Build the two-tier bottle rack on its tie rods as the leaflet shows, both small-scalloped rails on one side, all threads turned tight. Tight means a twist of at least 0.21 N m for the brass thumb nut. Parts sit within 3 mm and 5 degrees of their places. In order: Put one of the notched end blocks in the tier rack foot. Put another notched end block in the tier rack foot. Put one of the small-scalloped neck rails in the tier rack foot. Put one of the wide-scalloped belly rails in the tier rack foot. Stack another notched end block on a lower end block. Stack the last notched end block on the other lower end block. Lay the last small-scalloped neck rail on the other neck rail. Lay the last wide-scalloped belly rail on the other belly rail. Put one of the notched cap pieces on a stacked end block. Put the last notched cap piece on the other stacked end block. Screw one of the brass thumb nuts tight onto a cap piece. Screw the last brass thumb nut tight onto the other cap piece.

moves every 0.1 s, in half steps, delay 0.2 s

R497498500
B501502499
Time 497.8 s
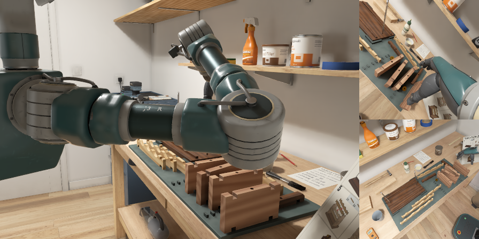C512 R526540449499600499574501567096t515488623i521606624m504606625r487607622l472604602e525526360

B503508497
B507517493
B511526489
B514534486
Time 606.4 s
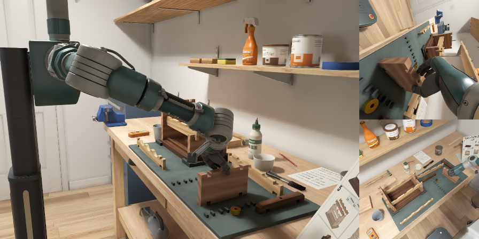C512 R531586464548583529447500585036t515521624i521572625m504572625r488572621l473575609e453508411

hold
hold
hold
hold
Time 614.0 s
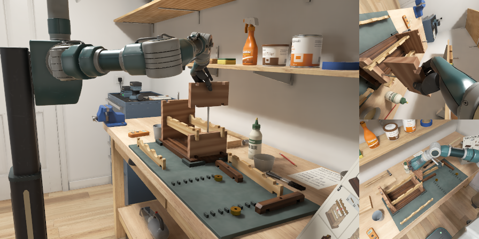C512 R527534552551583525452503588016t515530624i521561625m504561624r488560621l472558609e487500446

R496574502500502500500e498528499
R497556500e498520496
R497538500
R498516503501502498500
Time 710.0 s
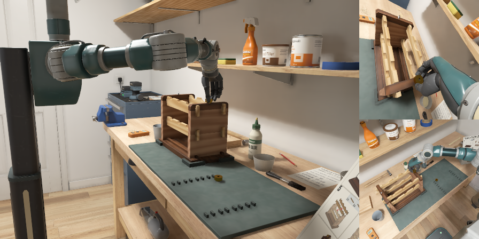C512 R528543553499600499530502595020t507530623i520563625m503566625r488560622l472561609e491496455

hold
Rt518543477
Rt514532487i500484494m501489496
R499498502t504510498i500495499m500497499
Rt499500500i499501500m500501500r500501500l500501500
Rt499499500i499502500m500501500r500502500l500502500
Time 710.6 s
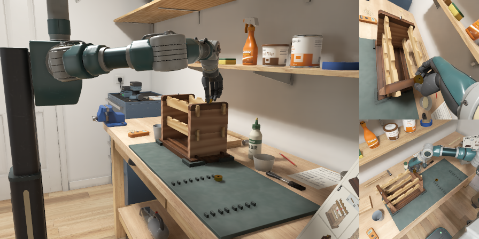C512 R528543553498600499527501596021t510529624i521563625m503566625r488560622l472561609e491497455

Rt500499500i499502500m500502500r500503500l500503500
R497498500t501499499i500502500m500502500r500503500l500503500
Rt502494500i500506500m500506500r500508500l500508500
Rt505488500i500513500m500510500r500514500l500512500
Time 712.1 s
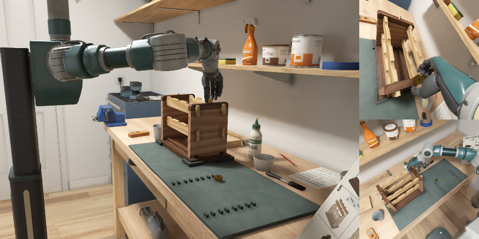C512 R528542553498600499528501596046t514516624i521578625m504577626r488578622l472580609e491496455

R498462470500502500500
R500482454500506500500
R505510435500510500500e475506445
R506532421498512499500
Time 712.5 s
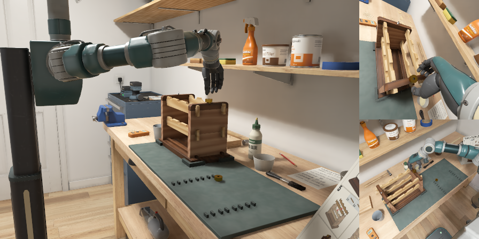C512 R529534550498600499528501596046t514516624i521578625m504577626r488578622l472580609e490494453

R507550414498514499500
R506562418500514500500
R505572422500514500500
R506576428500514500500
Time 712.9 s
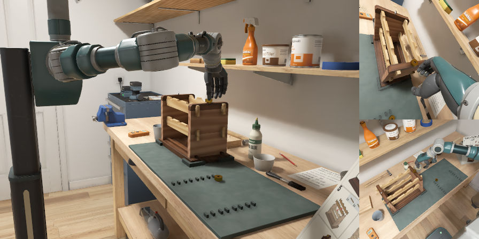C512 R530540534499600499536501593046t514516624i521578625m504577626r488578622l472580609e484497440

R506580431500514500500
R505584435498514499500e466516463
R504588440498516499500
R503590444500516500500
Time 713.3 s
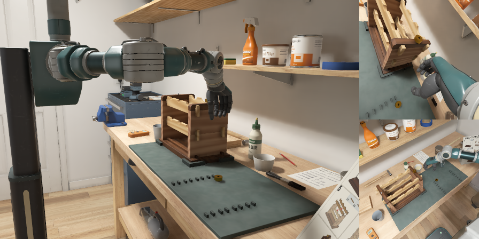C512 R532556518498600500546501589046t514516624i521578625m504577626r488578622l472580609e476503429

R502594448500514500500
R503594457501514498500
R503594467500512497500
R501588476498510499500
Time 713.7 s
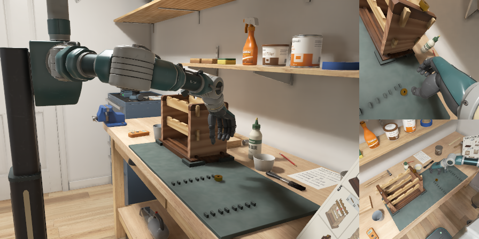C512 R533575506498600500555501583046t514516624i521578625m504577626r488578622l472580609e470507424

R498568486500506500500
R497548495
R497530500
R496518502
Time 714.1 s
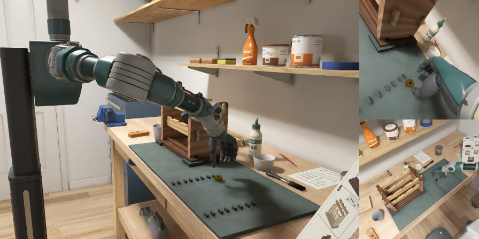C512 R534593500499600500561501579046t514516624i521578625m504577626r488578622l472580609e470511424

R496508502498502499500
hold
hold
hold
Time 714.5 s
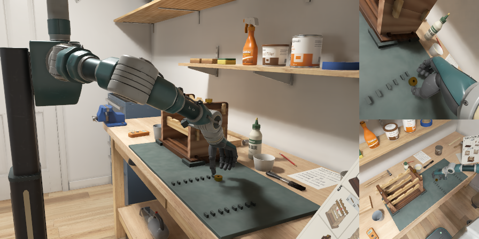C512 R534598500499600499562501579046t514516624i521578625m504577626r488578622l472580609e471513425

hold
R499514502
R499530502500498500500e510502510
R496538502
R498532503
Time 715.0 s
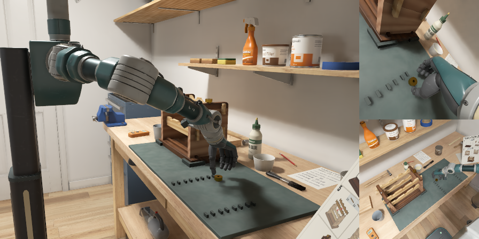C512 R534599500499600499562501579046t514516624i521578625m504577626r488578622l472580609e472513425

R496520502
R496506502
hold
hold
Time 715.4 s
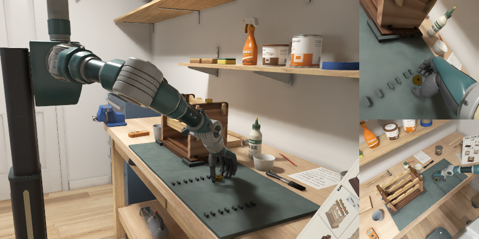C512 R534606500499600499561501579046t514516624i521578625m504577626r488578622l472580609e474515428

hold
hold
hold
R495498503
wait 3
Rt501505500i500495500m500494500r500495500l500495500
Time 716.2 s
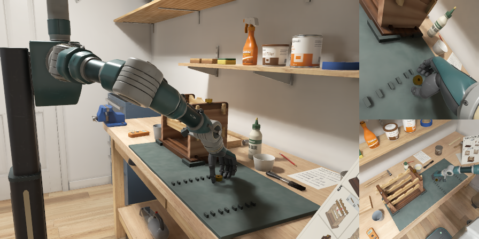C512 R534606500499600499561501579046t514516624i521578625m504577626r488578622l472580609e474515428

hold
Rt500505500i500495500m500494500r500495500l500495500
Rt500504500i500495500m500494500r500495500l500495500
Rt500504500i500495500m500494500r500495500l500495500
Rt500504500i500495500m500494500r500495500l500495500
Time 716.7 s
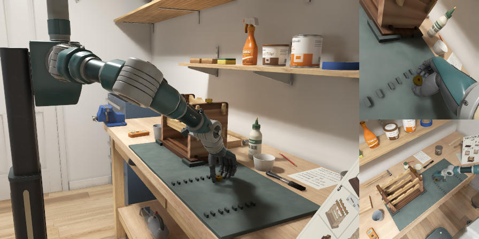C512 R534606500499600499561501579035t515521624i521572625m504570626r488572622l472574609e474515428

Rt500504500i501495500m500494500r500495500l500495500
Rt500499500i501495500m500494500r500495500l500495500
Ri500494500m500499499r500495500l500495500
Ri500494500r500495500l500494500
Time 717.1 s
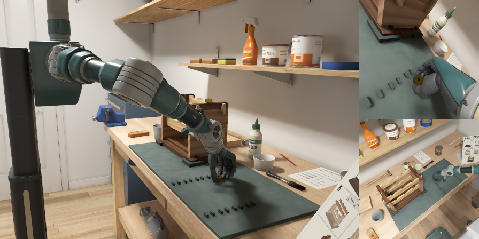C512 R534606500499600499561501579026t515524625i521566626m504564626r488566622l472567609e474515428

Ri500496500r500495500l500494500
Rt500509498i500497498m500496499r500495500l500495500
Rt501516497i499495498m500494499r500496500
Rt502520495i499492497m500494498
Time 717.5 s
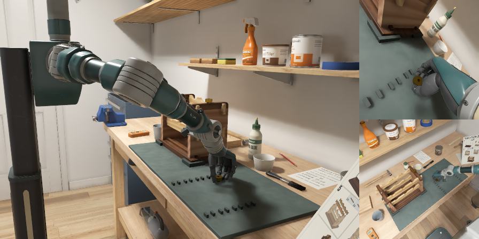C512 R534606500499600499561501579026t515522625i521562626m504563625r488559622l472560609e474515428

R496492502t501516496
R496482502t500512497i500493497
R498458503t500511498i500493498
R496432505
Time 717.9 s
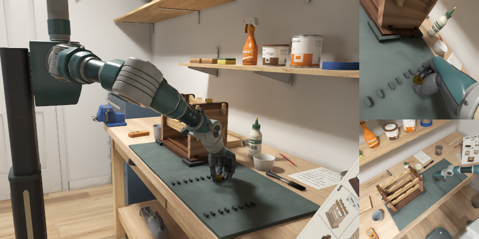C512 R534605500499600499561501579022t516525624i521562626m504562626r488556622l472558609e474515427

R494410508500496500500t500513497
R490396515500492500500t500515496i499492497
R489390524500488500500t501516496i499491497m501494498
R486390534500482500500t501517496m501493498
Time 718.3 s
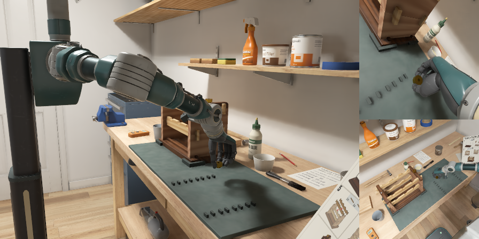C512 R533591501499600499560501580022t515525624i522562625m504562625r488556622l472558609e471511424

R484396546500478500500e511476509
R481400556500478500500m500493497e520476516
R478406564499478502500e525476527
R476412570499478502500
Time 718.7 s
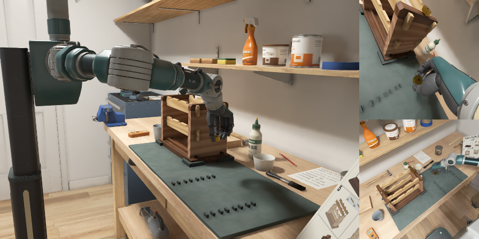C512 R531568509499600500549501587022t515525624i521562625m504562626r488556622l472558609e470507423

R473416576500478500500
R471422582500478500500
R470430586500476500500
R471436592500476500500e540470562
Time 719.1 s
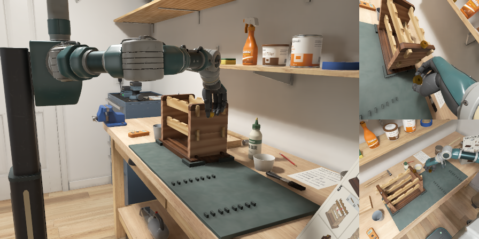C512 R527550524499600499534501594022t516525624i521562625m504562626r488556622l472558609e477502430

R470442593500478500500
R467444596500478500500
R466450598500478500500
R466456601500478500500
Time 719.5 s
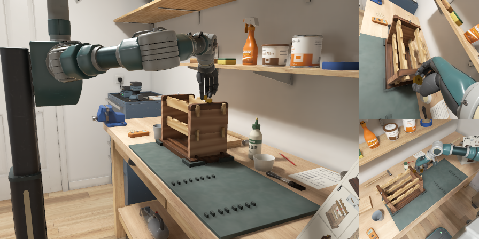C512 R521537543499600499518502598022t516525624i521562625m504562626r488556622l472558609e485496443

R467460604500478500500e528478591
R467464604501478498500e523478594
R466468605501478498500t500516496m501492497e517482598
R466474605500478500500e512488601
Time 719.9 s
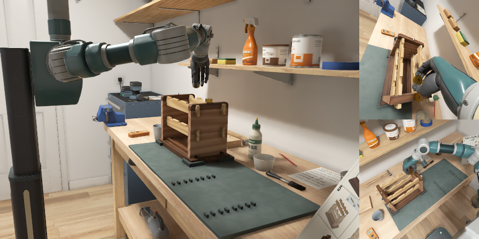C512 R515528564499600498501502600022t516525624i521562625m504562626r488556622l472558609e492491461

R464480607500478500500e507492607
R464486607501478498500e500496610
R466490608501478498500e492500611
R464496607500478500500e484504614
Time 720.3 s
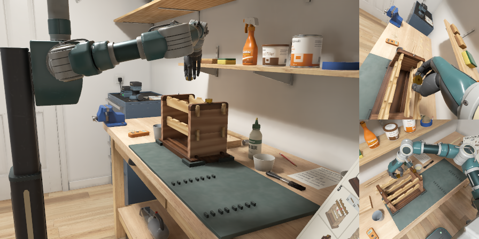C512 R509523587500600498485502599022t515525624i521562625m504562626r488556622l472558609e495487483

R466508605500480500500e477508617
R467520604501484498500
R472528587501490498500
R479538560
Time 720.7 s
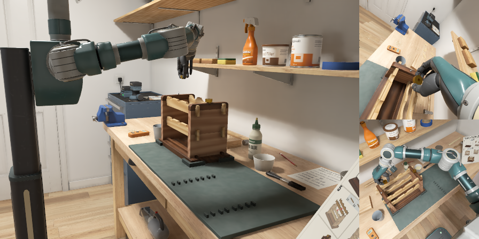C512 R503524609500600498470502595022t515525624i521562625m504562626r488556622l472558609e492488508

R487536533503498500500
R494528513
R499516502
hold
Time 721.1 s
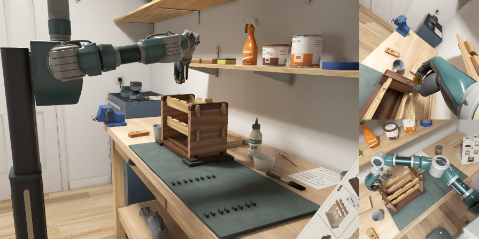C512 R499531621500600499466501594022t515525624i521562625m504562626r488556622l472558609e488492522

hold
hold
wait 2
R496498499498500499500
R496500499t499516495m500492496
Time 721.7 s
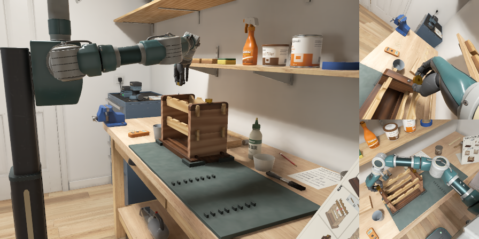C512 R499532621500600499466501594022t515525624i521562625m504562626r488556622l472558609e488494522

R494504501500500500500
R493508502
R494508501503500500500
R493508499
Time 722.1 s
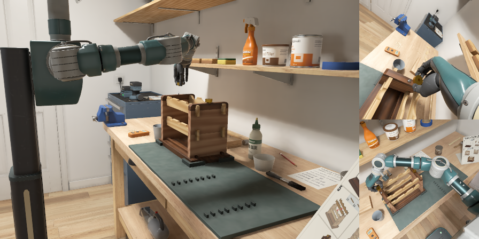C512 R499533621500600499466501594022t515525624i521562625m503562625r488556622l472558609e488494522

R493508499
R492510501503500500500
R492510501
R494508501
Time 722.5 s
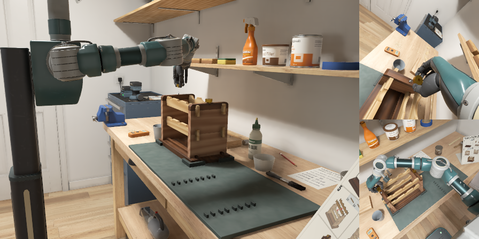C512 R498535621500600500466500594022t515525624i521562625m503562625r488556622l472558609e489495521

R493508499
R493510499502500501500
R494510501
R497510500e499500502
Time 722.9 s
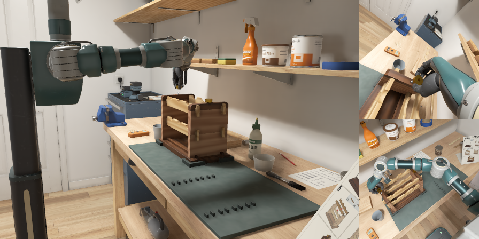C512 R497537621500600501466499594022t515525624i521562625m503562625r488556622l472558609e489496520

R497508500501500498500e500498500
R497506500
R496504499
R496504499
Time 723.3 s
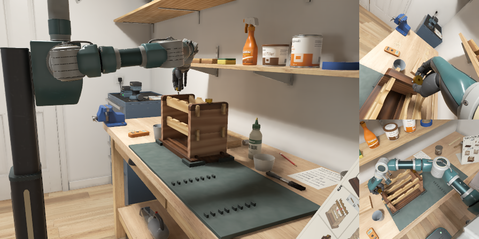C512 R497539622500600502466498594022t515525624i521562625m503562625r488556622l472558609e490497519

R497504500
hold
R497502500
R497502500
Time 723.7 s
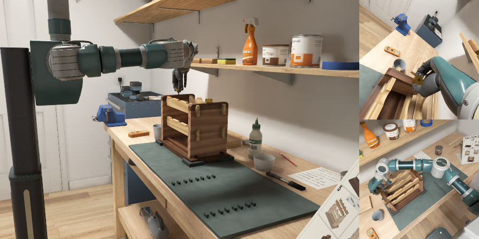C512 R497541622500600502466498594022t515525624i521562625m503562625r488556622l472558609e490498519

R497506500
R497508500
R497508500
R497506500
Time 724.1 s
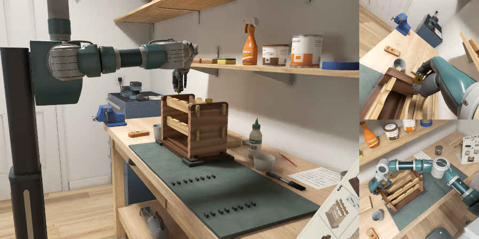C512 R497542622500600502466498594022t515525624i521562625m503562625r488556622l472558609e490498519

R497504500
hold
hold
R499500502500524500500
R499502502500546500500
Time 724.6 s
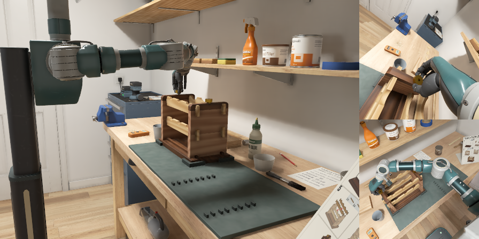C512 R497543622500600502466498594022t515525624i521562625m503562625r488556622l472558609e490499519

R499502502500556500500
R499502502500554500500e498456486
R499502502500534500500
R497502500
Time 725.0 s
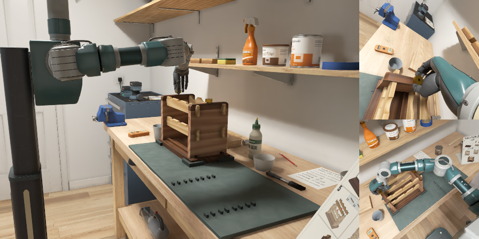C512 R497543622501600502492498600022t514525624i521562625m503562625r488556622l472558609e491494515

R497502500500502500500t501516497m501491497
hold
hold
R494500498497484500500t501512497i499494498m501493497
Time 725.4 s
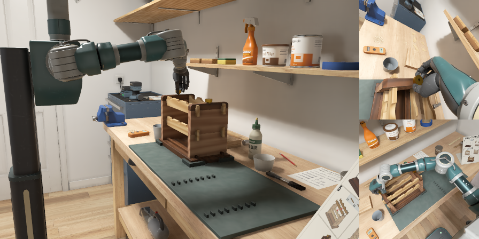C512 R498543622501600502507498600022t514525624i521562625m504562625r488556622l472558609e491490515

R487498497497468500500t500504499i500498499m500498499
R466498498497462500500t500499500i501500500m500500499r500501500l500501500
R445498495497462500500t499498500i500501500m500501500r500502500l500502500
R451498472496460502500t500498500i500503500m500500499r500503500l500503500
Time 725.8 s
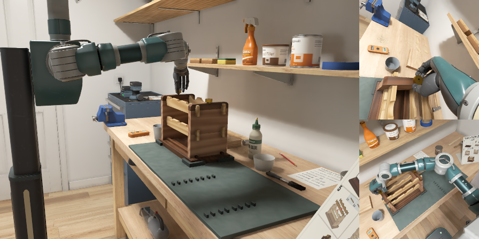C512 R497543622501600501497499600023t515525624i521563625m504563625r488556622l472558609e491492515

R478498450496462502500t500497500i500503500m500502500r501500499l500503500e511514473
R521500463497476500500t500495500i500507500m500507500r501503499l500507500
R556502493t501498500m500507500r500504498l500511500
R574504515t501500500i500505500r499504497l500510500
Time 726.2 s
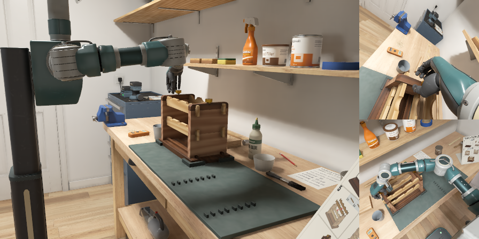C512 R489542617500600499469501595027t514523624i521564625m504564625r488565623l472561609e492495513

R571502523t501502500m500501500r499497496l500507500
R534502532m500494499r500500499
R492500537i498494500r500499501
R440498514i499496500e498488503
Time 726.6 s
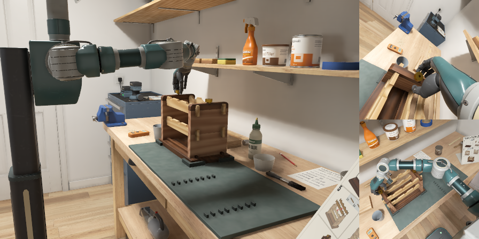C512 R500542619500600498465502594039t515521624i523577626m504574625r488573621l472573609e490498520

R418496478i500499500
R434496451t502503500
R475498447
R524500473
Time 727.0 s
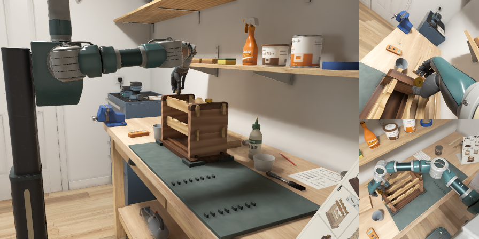C512 R493543621500600498466502594036t514520624i521571625m504571625r488572622l472574609e489496520

R553502504
R568502520r499494499
R567504525r499491499
R535504533r500497499e476504553
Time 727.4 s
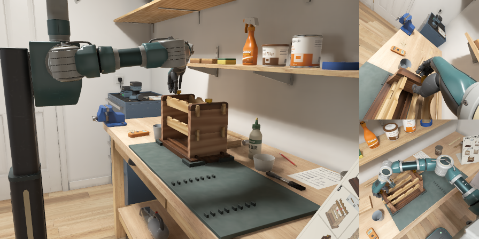C512 R493542616500600499465501594034t515522624i521571625m505573625r488579623l472574609e491497515

R493502538e477498545
R443498514r500501500e498488503
R418498478
R434496451t503503500
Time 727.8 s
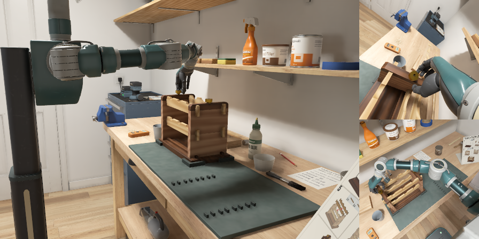C512 R501543623500600498466502594034t515522624i521572625m504571625r488571621l472574609e488498524

R475498447
R524500473
R553502504
R570502522
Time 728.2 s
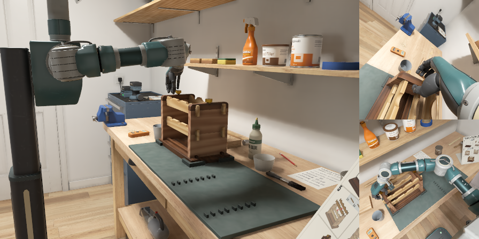C512 R490542616501600498466502594034t515522624i521571625m504571625r488572622l472574609e492496513

R567504525r499491499
R535504533m499494499r500497500e476502553
R493502538e476492547
R443498514r500501500
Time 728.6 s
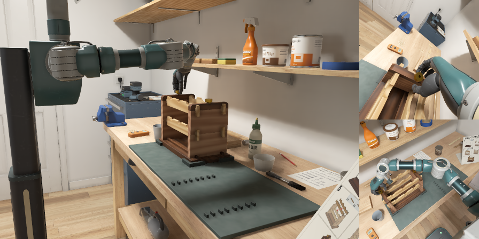C512 R500542620500600498465501594037t515522624i522576626m504573625r487572622l472574609e490499520

R418496478
R436494452
R475498447
R522502472
